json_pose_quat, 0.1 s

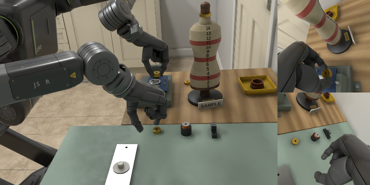R 473 -325 102, 0 0 -100, 82 57 0, 17, tips 15 24 124, 15 70 126, 7 43 74, -10 41 66, -22 39 60. L 481 -69 118, 0 0 -100, -88 -48 0, 9, tips 15 -29 124, 16 -61 125, 6 -44 63, -10 -42 56, -22 -41 51. Base. Camera 559 -919 518, -15 86 -48, 99 11 -10
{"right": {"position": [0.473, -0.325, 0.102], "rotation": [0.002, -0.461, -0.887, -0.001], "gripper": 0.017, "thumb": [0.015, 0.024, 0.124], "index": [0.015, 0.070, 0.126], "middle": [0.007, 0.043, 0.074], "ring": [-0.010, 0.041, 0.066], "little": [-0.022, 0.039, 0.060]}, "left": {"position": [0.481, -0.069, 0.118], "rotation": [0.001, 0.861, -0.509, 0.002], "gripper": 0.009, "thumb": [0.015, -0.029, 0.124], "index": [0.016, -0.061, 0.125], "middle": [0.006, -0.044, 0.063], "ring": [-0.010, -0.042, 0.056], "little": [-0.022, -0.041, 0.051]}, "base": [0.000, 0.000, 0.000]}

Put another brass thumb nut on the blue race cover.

{"right": {"index": [0.015, 0.069, 0.126], "middle": [0.006, 0.043, 0.074], "ring": [-0.010, 0.041, 0.065], "little": [-0.021, 0.039, 0.060]}, "left": {"position": [0.475, -0.059, 0.115], "rotation": [0.000, 0.902, -0.431, 0.001], "gripper": 0.000, "thumb": [0.016, -0.042, 0.120], "index": [0.017, -0.050, 0.122], "ring": [-0.011, -0.042, 0.056], "little": [-0.021, -0.041, 0.052]}}
